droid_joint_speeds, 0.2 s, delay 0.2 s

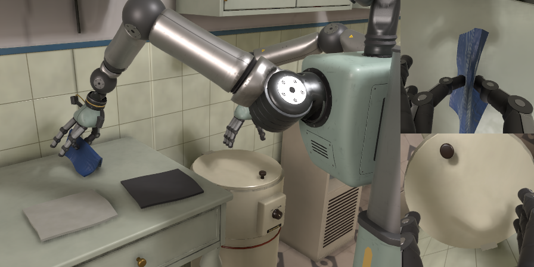R joints 107 -7 -128 60 -62 34 70, 624 20 850, 0 0 -100, 0 100 0, 126, tips 0 -75 145, 23 74 147, 0 74 147, -23 74 147. L joints -40 135 5 84 -46 12 -122, 586 628 927, 23 35 -91, 51 -84 -20, 6, tips 0 15 144, 23 -78 145, 0 -8 145, -23 -78 145. Torso joints 648. Camera -634 701 1393, 87 -34 -34, -37 -93 0

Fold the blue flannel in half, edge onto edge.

[0.00, 0.00, 0.00, 0.00, 0.00, 0.00, 0.00, 0.00, 0.000, 0.000, 0.000, 0.000, 0.000, 0.000, 0.000, 0.000, 0.000, 0.000, 0.000, 0.000, -0.13, -0.08, 0.16, 0.04, 0.21, -0.01, 0.04, 1.00, 0.000, 0.000, 0.000, 0.000, 0.000, 0.000, 0.000, 0.000, 0.000, 0.000, 0.000, 0.000, -0.001]
